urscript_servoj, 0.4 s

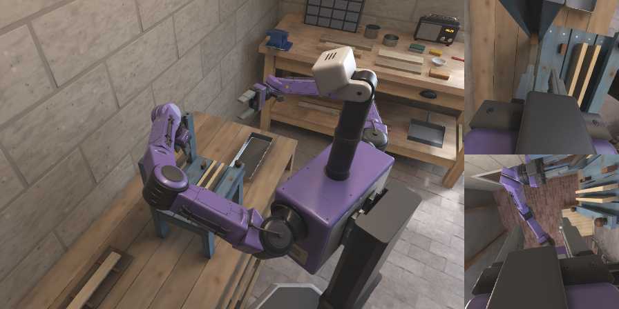R joints 95 58 79 89 28 -77 14, 528 -126 410, -10 100 0, 0 0 -100, 66. L joints 122 33 57 84 -30 -78 -10, 586 127 322, 10 -28 -95, -94 -34 0, 28. Torso joints 780. Base. Camera -212 657 1196, 51 -51 -69, -70 -71 0
servoj([1.6607, 1.0154, 1.3816, 1.5573, 0.4821, -1.3431, 0.2516]) # right
rq_move(75) # right
servoj([2.1379, 0.5760, 1.0020, 1.4641, -0.5318, -1.3526, -0.1738]) # left
rq_move(179) # left
set_torso([0.780])
set_base([0.000, 0.000, 0.0000])

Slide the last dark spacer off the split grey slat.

servoj([1.6615, 1.0162, 1.3820, 1.5583, 0.4823, -1.3432, 0.2523]) # right
servoj([2.0354, 0.6262, 1.0924, 1.4162, -0.5485, -1.2112, -0.3081]) # left
set_base([0.000, 0.000, 0.0002])
